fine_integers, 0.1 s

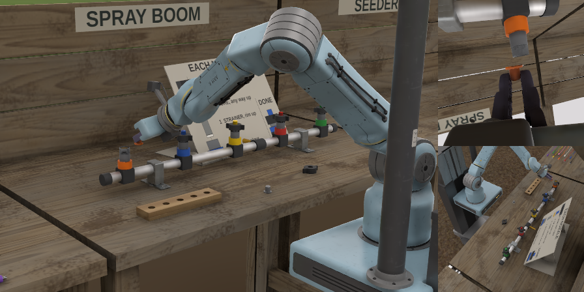R 558 340 967, 79 25 -55, -31 95 -1, 12. Base. Camera -745 1193 1375, 74 -62 -27, -64 -77 1
55809,33951,96725,-3444,21338,1665,1168,0,0,0

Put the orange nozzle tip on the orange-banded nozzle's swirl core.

56929,36529,97640,-3903,21276,1905,221,1,-4,-1
